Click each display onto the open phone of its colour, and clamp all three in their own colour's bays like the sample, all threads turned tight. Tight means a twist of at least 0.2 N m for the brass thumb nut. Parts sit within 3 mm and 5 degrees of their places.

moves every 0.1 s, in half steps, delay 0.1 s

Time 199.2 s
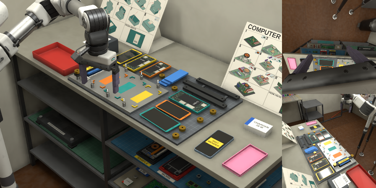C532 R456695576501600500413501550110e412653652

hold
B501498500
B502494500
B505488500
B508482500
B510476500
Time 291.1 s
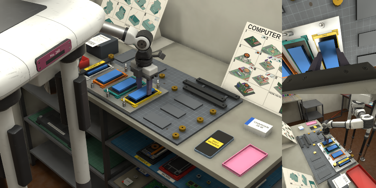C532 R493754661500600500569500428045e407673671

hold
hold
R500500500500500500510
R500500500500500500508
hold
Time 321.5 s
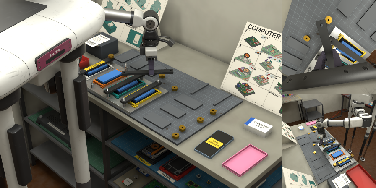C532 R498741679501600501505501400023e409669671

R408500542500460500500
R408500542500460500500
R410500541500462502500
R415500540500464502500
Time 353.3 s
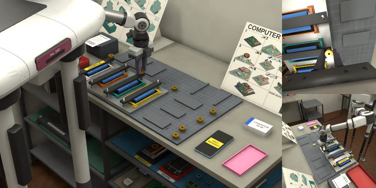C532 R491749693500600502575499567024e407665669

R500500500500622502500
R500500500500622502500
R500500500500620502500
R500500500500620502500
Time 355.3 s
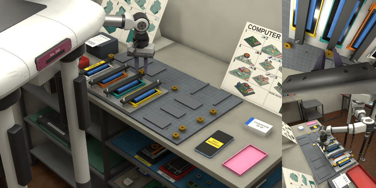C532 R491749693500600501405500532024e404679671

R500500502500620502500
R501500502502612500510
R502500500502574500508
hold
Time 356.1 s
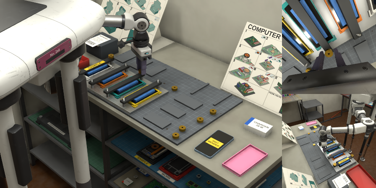C532 R491749693500600501458499591032e404681671

R500500500500384500500
R500500500500380500500e500500500
R500500500500380500500
R500500500500380498500
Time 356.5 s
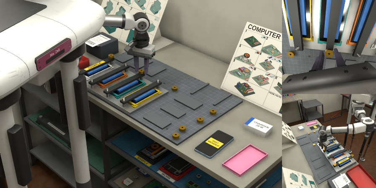C532 R491749693500600501406500535032e404679671

R500500500500380498500
R500500500500380498500
R500500500500380500500
R500500500500380500500
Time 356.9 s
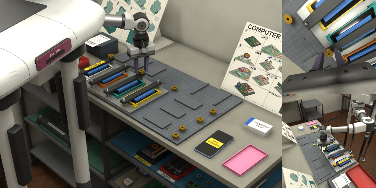C532 R491749693500600502417501445032e404678671

R500500500500380500500
R500500500500380498500
R500500500500380498500
R500500500500380498500
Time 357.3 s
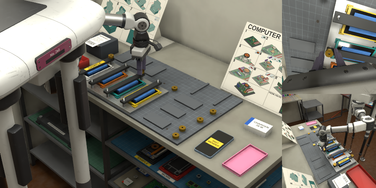C532 R491749693500600502485502401032e405675671

R500500500500380500500
R500500500500380500500
R500500500500380498500
R500500500500380498500
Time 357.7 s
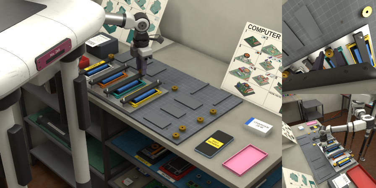C532 R491749693500600501555501416032e405673671

R498500500500380500500
R500500500500380500500
R500500500500380498500e502492499
R500500500500380498500
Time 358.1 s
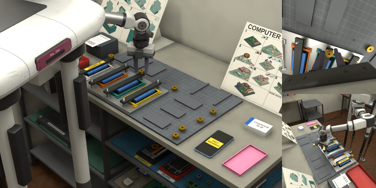C532 R491749693500600501599500485032e406670670

R500500500500380500500
R500498500500380500500
R500500500500380498500
R500500500500378498500
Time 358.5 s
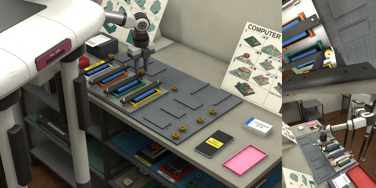C532 R491749693500600501578499563032e407667670

R500500500500378500500
R500500500500388500500
R500500502500428500500
R500500500500470500500
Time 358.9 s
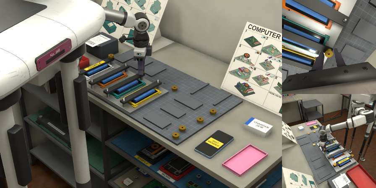C532 R491749693500600502509498600032e408663669

hold
R500500500500500500480
R500500500
hold
hold
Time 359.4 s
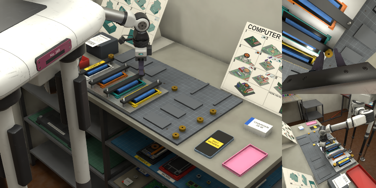C532 R491749693500600502503498600032e409662669

hold
hold
hold
hold
R500500500500540500500
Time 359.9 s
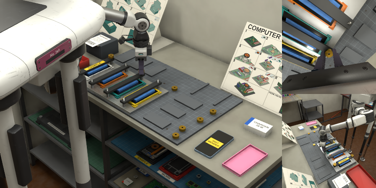C532 R491749693500600501503499600023e409662669

R500500500500582500500
R500500500500604500500
R500500500500606500500
R500500500500606500500
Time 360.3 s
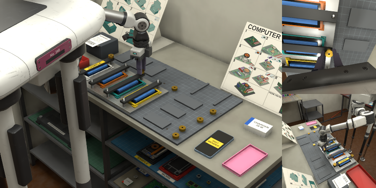C532 R491749693500600501554499584023e408664669

R500500500500606500500
R500500500500606502500
R500500500500606502500
R500500500500606502500
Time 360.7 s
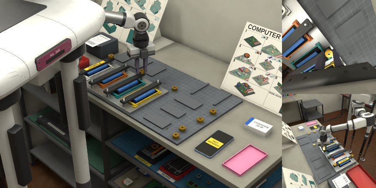C532 R491749693500600501597499526023e406668670

R500500500500606500500
R500500500500606500500
R500500500500606502500
R500500500501606502500
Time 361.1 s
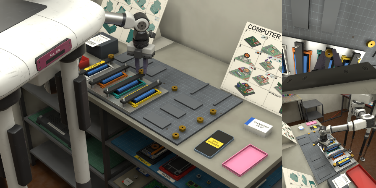C532 R491749693501600501589500454023e405671670

R500500500502606500500
R500500500500606500500
R500500500500604502500
R500500500500592500500
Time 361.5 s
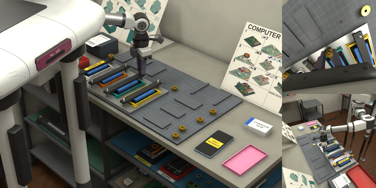C532 R491749693500600501535501406023e405674671

R500500500500578500500
R500500500500570500500
R500500500500570500500
R500500500500570500500
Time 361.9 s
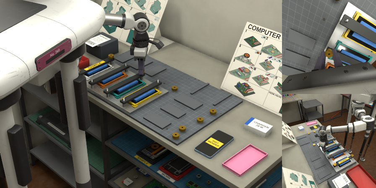C532 R491749693501600501481501402023e405675671

R500500502500570500500
R500500502501570502500
R500500502501570502500
R500500500500570500500
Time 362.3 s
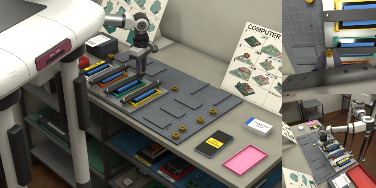C532 R491749693500600501437501422023e404677671

R500500500500570500500
R500500502500570500500
R500500502500568500500
R500500500500476500500
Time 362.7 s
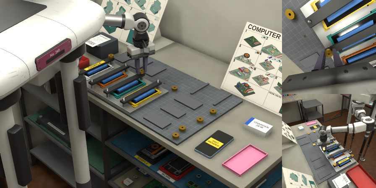C532 R491749693500600501407501464024e404678671

hold
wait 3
R500500498500500500510
R500500498500500500509
hold
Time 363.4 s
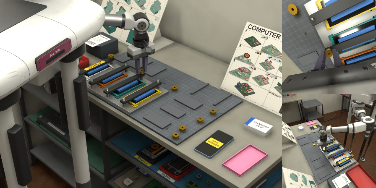C532 R491749693500600501417501445023e404677671

hold
hold
hold
hold
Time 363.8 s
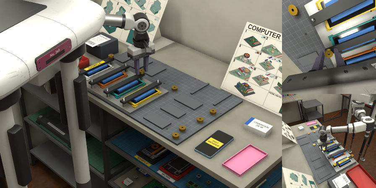C532 R491749693500600501417501445032e404677671

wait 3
R500488500
R502474500
R512466494500494500500
R524468487500486500500
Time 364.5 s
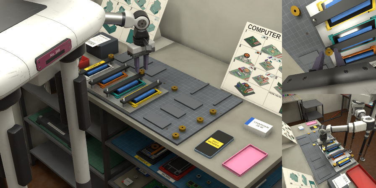C532 R491745693500600501417501444032e405675671

R538480478500476500500
R545490474500466500500
R552498469500460500500
R557498468500458500500
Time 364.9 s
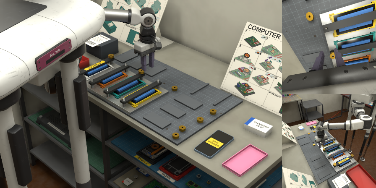C532 R499742688500600501429501430032e410673671

R559500467500458500500
R559500468500458498500
R557500466499458498500
R557500466498458500500
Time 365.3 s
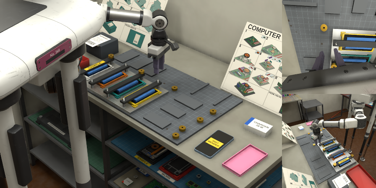C532 R510742682500600501452501412032e420672672

R557502468500460500500
R554506470500460500500
R545518475500464500500
R533530481500468500500
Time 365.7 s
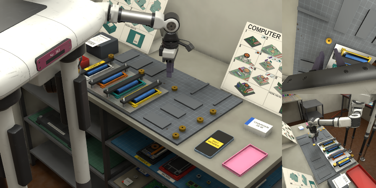C532 R523744675500600500482500402032e434672672

R519542488500478498500
R510544494500486498500
R503536497500492500500
R500522500
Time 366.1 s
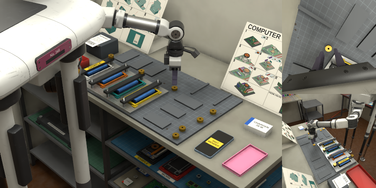C532 R525751673501600501493501400032e436675672

R500512500500498500500
hold
hold
hold
R500510502
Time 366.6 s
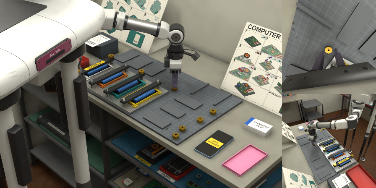C532 R525753673501600501495501400032e437677672

R500520502
R500524502
R500520502
R500516502
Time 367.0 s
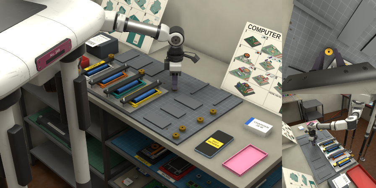C532 R525757673500600501495501400032e437678672

R500512500
hold
hold
R500500500500500500493
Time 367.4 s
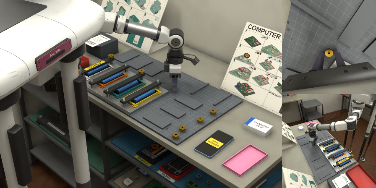C532 R525759674500600501495501400032e438680672

hold
hold
hold
R500500500500500500493
hold
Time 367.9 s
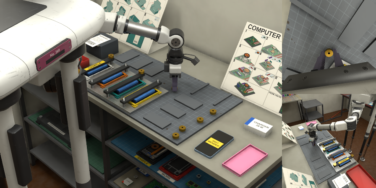C532 R525759674500600501495501400025e438680672

R500500500500500500493
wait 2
R500488500
R500472500
R500446500
R496430499
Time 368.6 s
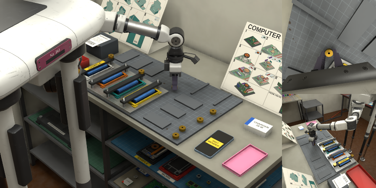C532 R525756674501600501495501400024e437678672

R476426497500492500500
R453438491500484500500
R423462486500474500500
R404486482500466500500
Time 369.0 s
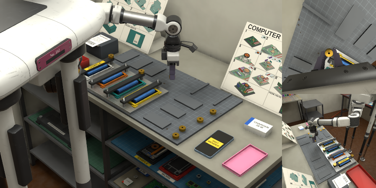C532 R519742672501600501502501400024e427669672

R392498479498462500500
R390500479498462501500
R390500480498462501500
R392500479500462502500e395484474
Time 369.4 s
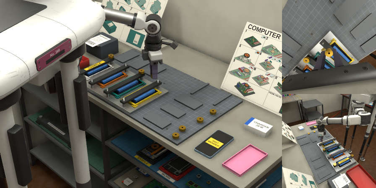C532 R500741669501600501524501403024e412665670

R392500479500462500500
R392500479500462500500
R397502482498464500500
R406500482498468501500
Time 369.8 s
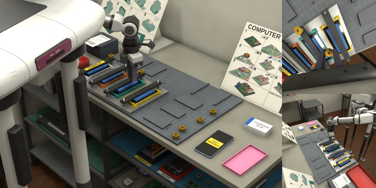C532 R478741665501600501549501413024e390661663

R417502485500470502500
R429502486500474502500e431508459
R445510489500476500500e439532469
R459516492500478500500e456536479
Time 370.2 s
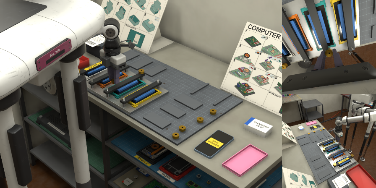C532 R461741661501600501567500425024e374660654

R476518497500482500500
R490516498500488500500
R499510498500494500500
R500504500
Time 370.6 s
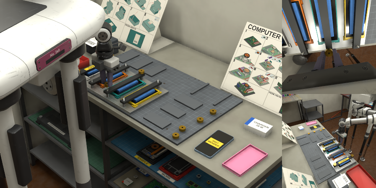C532 R455745660501600501576500435024e368665651

hold
hold
hold
R500502498500498502500
R501506496
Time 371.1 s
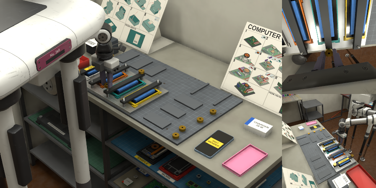C532 R455745660500600501576500436024e368665651

R500510498
R500510500
R500510500
R500510500
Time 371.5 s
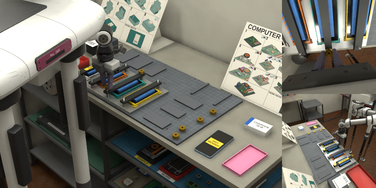C532 R455747660500600501577501436024e368666652

hold
R500502500
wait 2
R500502500500542500490
R500502500500584500500
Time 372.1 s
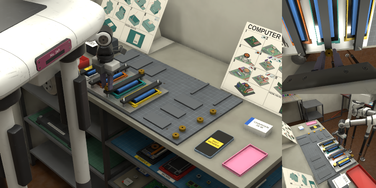C532 R455748660500600501577501436024e369666652

R500502500500608500500
R500502500500610500500
R500502500500612500500
R500502500500612500500
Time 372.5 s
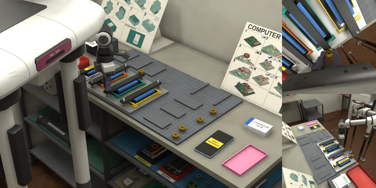C532 R455748660500600501523501403024e368668652

R500502500500612500500
R500502500500610500500
R500502500500610500500
R500502500500612500500
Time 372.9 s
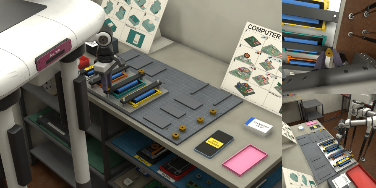C532 R455748660500600501441501419024e368670652

R500502500500612500500
R500502500500610500500
R500502500500610500500e498516501
R500502500500612500500
